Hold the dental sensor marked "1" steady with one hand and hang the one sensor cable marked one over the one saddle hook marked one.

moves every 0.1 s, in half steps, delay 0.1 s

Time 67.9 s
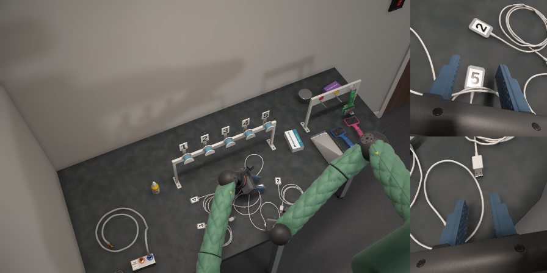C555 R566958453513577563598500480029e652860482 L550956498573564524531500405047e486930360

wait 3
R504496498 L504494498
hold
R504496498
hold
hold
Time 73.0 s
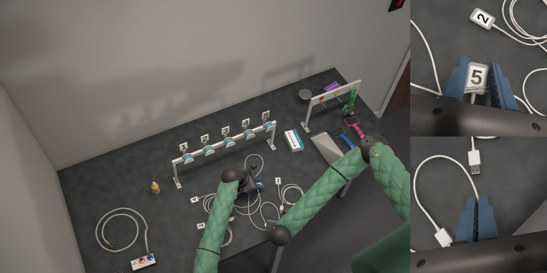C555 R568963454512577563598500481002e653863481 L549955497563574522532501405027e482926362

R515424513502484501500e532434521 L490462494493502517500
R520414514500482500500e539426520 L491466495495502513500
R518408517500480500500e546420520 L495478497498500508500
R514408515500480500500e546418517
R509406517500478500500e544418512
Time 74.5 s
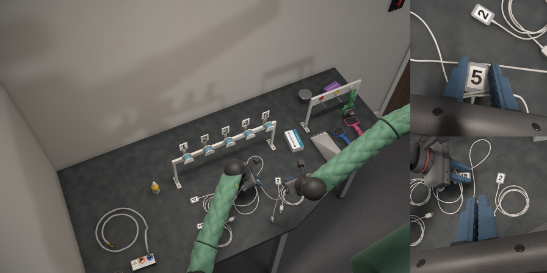C555 R570894470471576558590500544002e689803485 L546948496554582518531500405027e478921367

R500436581501466503500e586460471
R502442589502466504500e580466470
R502448589502468504500e564470473
R501450591503468502500e553470476
R501448591503466502500e541470477
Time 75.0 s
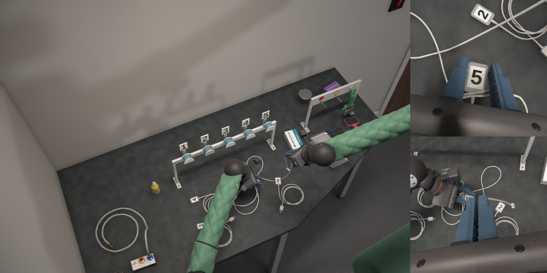C555 R570879492453574548572501569002e711791477 L547948496554582518531500405027e478921367

R501448586502466501500e527472481 L498496496
R500450583501468503500e523494488
R500460567501474503500e512504495
R501472547502482501500e497498501
R500482523
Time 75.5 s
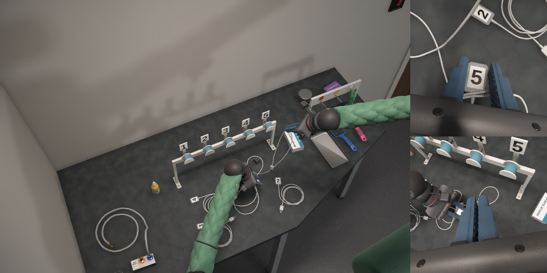C555 R571868514441573534551501586002e721786471 L547948496554582518531500405027e478921367

R497492505502498501500 L499498497
R498496496
hold
hold
hold
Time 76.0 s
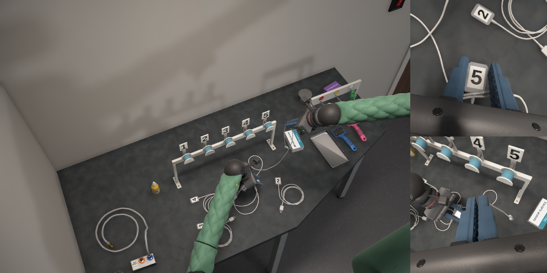C555 R571867516440573533549501587002e721785470 L547948496554582518531500405027e478921367

R497498494
R495498493 L498498496
hold
hold
hold
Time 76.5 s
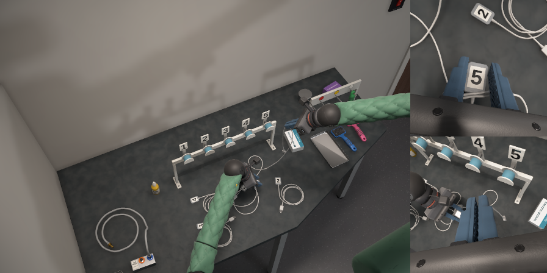C555 R571867516440573533549501587002e721785471 L546949496554582518531500405027e478921367

hold
hold
hold
hold
hold
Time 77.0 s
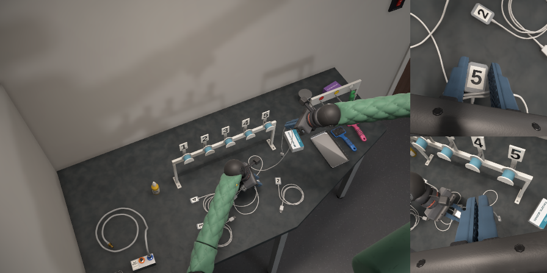C555 R571867516440573533549501587002e721785471 L546949496554582518531500405027e478921367

hold
hold
hold
hold
hold
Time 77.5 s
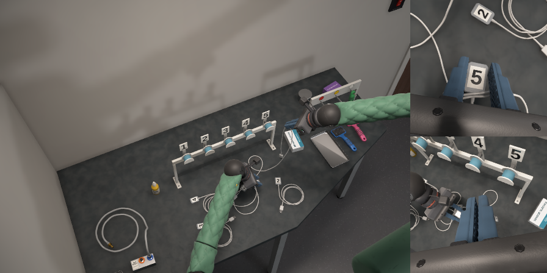C555 R571867516440573533549501587002e721785471 L546949496554582518531500405027e478921367

hold
hold
hold
hold
hold
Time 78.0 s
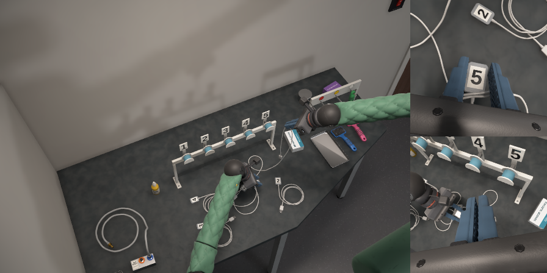C555 R571867516440573533549501587002e721785471 L546949496554582518531500405027e478921367

hold
hold
hold
hold
hold
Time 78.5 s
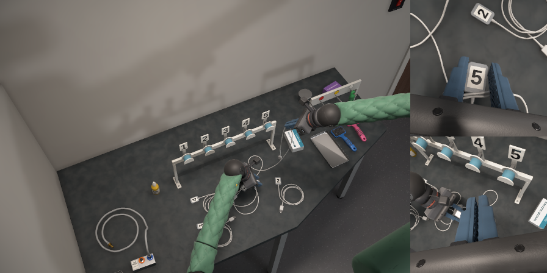C555 R571867516440573533549501587002e721785471 L546949496554582518531500405027e478921367

hold
hold
hold
hold
hold
L506514497503500490500
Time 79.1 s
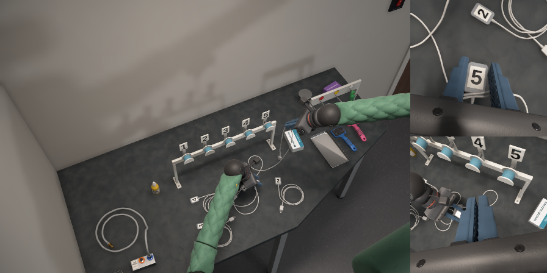C555 R571867516440573533549501587002e721785471 L546949496554582518531500405027e478921367

L515530497507500481500
L520542498510500475500
L518538501510498475500
L518536501509500477500
L513528501507500483500
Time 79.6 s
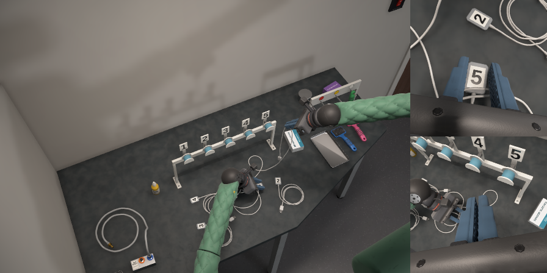C555 R571867516440573534549501587002e721785471 L551958496568570522531500405027e483927361

L507522500504500489500
L505518499
L501508498502500497500
L499500497501500498510
hold
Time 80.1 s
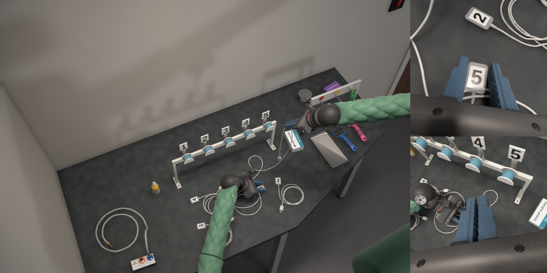C555 R571867516440573533549501587002e721785471 L553963496573564524531500405027e487931359

hold
hold
L499494497500498500500
L493474496500494500500
L484452495500488500500e495498497
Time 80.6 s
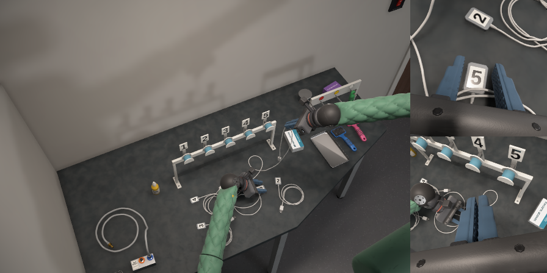C555 R571867516440573533549501587002e721785471 L553962496573564524532500405037e487931359

L471450497502478501500
L462464499500470500503
L453482501501466498500
L449494505501464498506
L447504504500462500500
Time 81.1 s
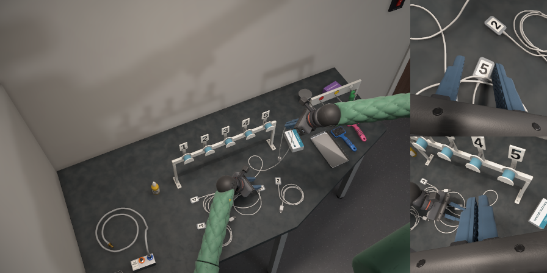C555 R571867516440573534549501587002e721785471 L543954497565564541553500415043e483931352

L449502505500462500500
L458502501500468500500
L462502501502474501500e513514485
L479498500502486501500
hold
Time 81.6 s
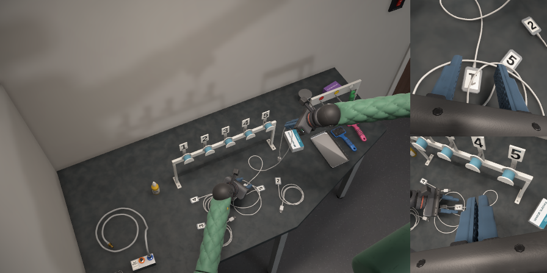C555 R571867516440573533549501587002e721785471 L532955498551564558575500434043e482934343

L498496499
hold
hold
L503516499501500498492
L503532502
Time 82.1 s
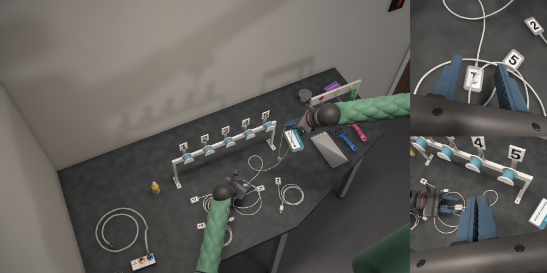C555 R571867516440573533549501587002e721785471 L532955498550564558576500434043e483935342

L502536501
L500528500
L501518498
hold
hold
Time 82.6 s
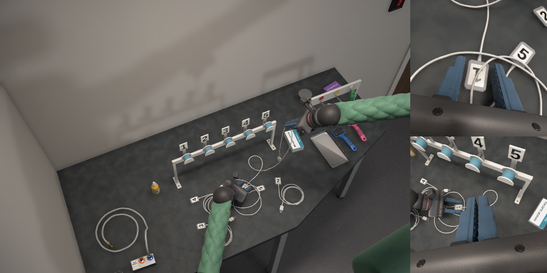C555 R571867516440573533549501587002e721785471 L532963499551564558576500434035e485936342

L499498497500500500488
hold
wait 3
L499498497500500500494
R495496497501498498500
R478498499503496499500
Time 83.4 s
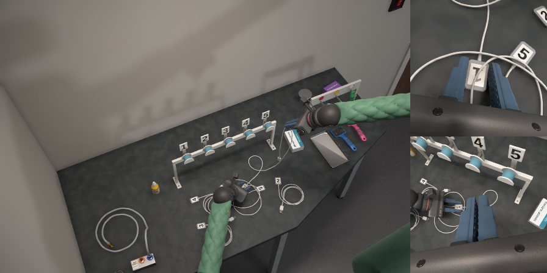C555 R571867516440573533549500587002e721785471 L532963499551564558575500434027e485936342

R458498501504494500500
R435500504507490500500e427496527
R421498505508488498500e412490528
R408498502510486499500e402496529
R403502497510486499500e398504529 L499498497
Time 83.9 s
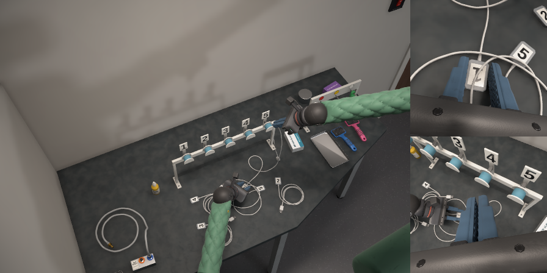C555 R556867517438572532542495591002e709783475 L532963499551564558575500434027e485936342

R400502488510486499500e397508526
R399504479510484499500e396510523
R400506472510484499500e398512520
R402508466512484500500e399512515
R404510463512484500500e398516513
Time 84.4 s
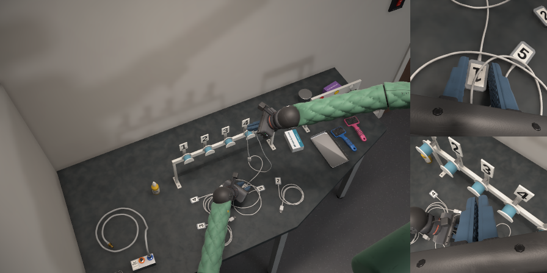C555 R530869514435570529528487595002e685783481 L532963499551564558575500434027e485936342

R401510459512484500500e396516509
R407510458509486501500e400516505
R406512455510484499500e398516501
R408514456510484499500e397520498
R408514456510484499500e396522495
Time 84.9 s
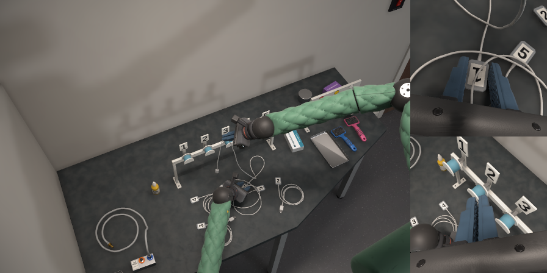C555 R503873504432568526514477596002e661785482 L532963499551564558575500434027e485936342

R417516459510486499500e407524493
R426518460509486501500e413524491
R433520461506490501500e420528491
R436522463506492501500e421530489
R443528462504494500500
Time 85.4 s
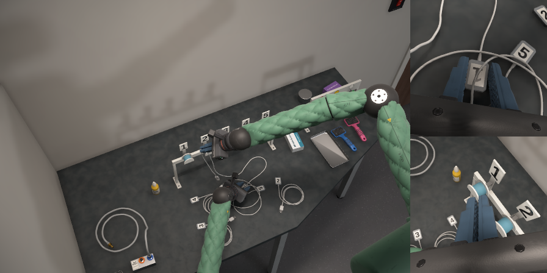C555 R481879494429567523502470595002e638789481 L532963499551564558575500434027e485936342

R448532463504494500500
R452532463504494500500
R457534466504494500500e439532485
R466526471504496500500e446524485
R478518478503496499500e462522490
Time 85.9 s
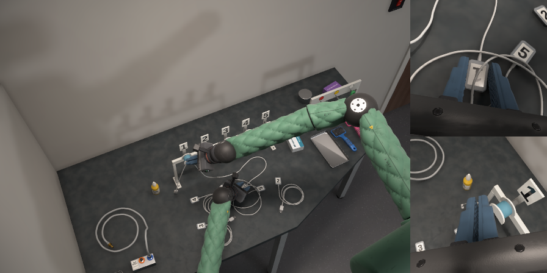C555 R467888486428567521497466594002e623798478 L532963499551564558575500434027e485936342

R491508488e473520494
R500500496e484510495
hold
hold
hold
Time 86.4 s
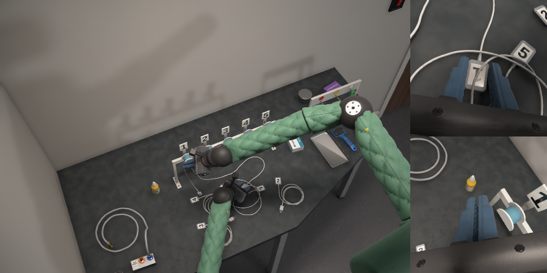C555 R465890484428567521495466594002e620800477 L532963499551564558575500434027e485936342

hold
hold
R507496500
hold
hold
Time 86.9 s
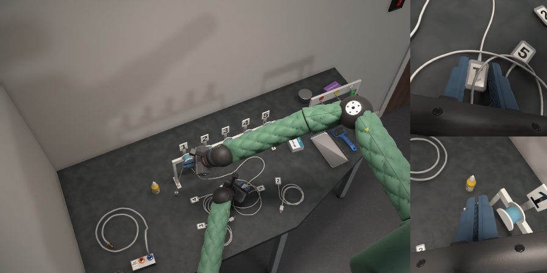C555 R465890484428567521495466594002e620800477 L532963499551564558575500434027e485936342

hold
R504498498
hold
hold
hold
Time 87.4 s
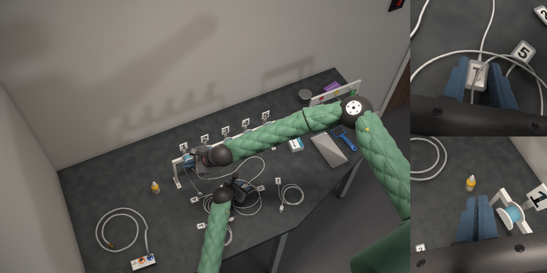C555 R465890484428567521495466594002e620800477 L532963499551564558575500434027e485936342

hold
hold
hold
hold
hold
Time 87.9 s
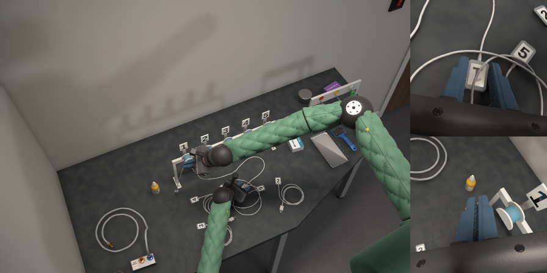C555 R465890484428567521495466594002e620800477 L532963499551564558575500434027e485936342

hold
hold
hold
hold
hold
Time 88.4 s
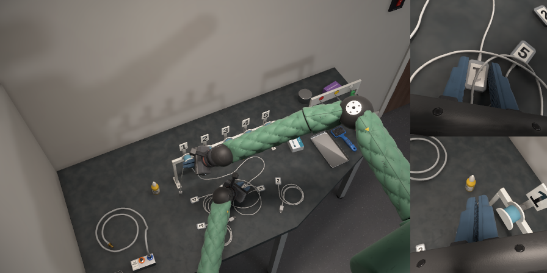C555 R465890484428567521495466594002e620800477 L532963499551564558575500434027e485936342

hold
hold
hold
hold
hold
